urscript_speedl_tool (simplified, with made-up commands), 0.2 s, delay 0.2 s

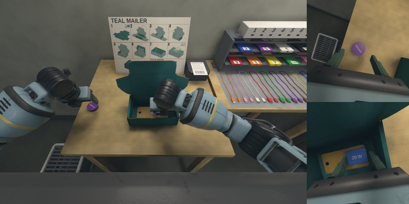R 42 508 353, 0 93 36, 100 0 0, 65. L -305 471 371, -4 93 36, 99 0 11, 78. Base. Head 0 52. Camera 1381, 0 78 62, 100 0 0

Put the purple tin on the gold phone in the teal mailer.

right: speedl(in_tool([0.036, 0.121, -0.146, 0.53, 0.14, -0.87]), a=5)
right: rq_move(130)
left: speedl(in_tool([0.001, 0.001, 0.062, 0.00, 0.00, 0.00]), a=5)
left: rq_move(154)
set_base([0.000, 0.000, 0.00])
set_head([0.00, 0.00])
